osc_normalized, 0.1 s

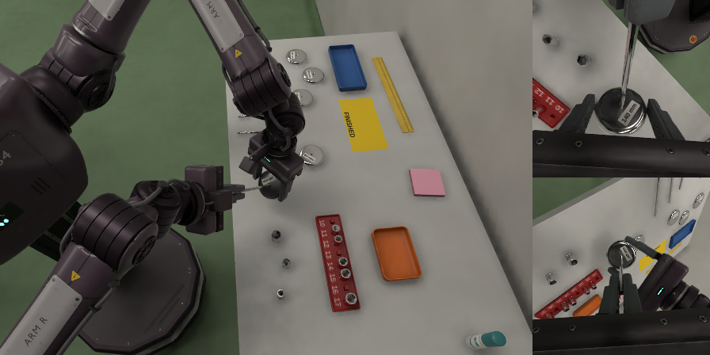R 404 258 1040, 12 70 -70, -45 67 59, 5. L 419 346 955, -3 -16 -99, -98 17 0, 69. Camera 632 39 1623, -30 41 -86, 82 58 -1

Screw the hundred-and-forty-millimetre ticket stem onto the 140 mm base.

[0.000, 0.000, 0.000, 0.000, 0.000, 0.000, 0.71, 0.000, 0.000, 0.000, 0.000, 0.000, 0.000, -0.08]
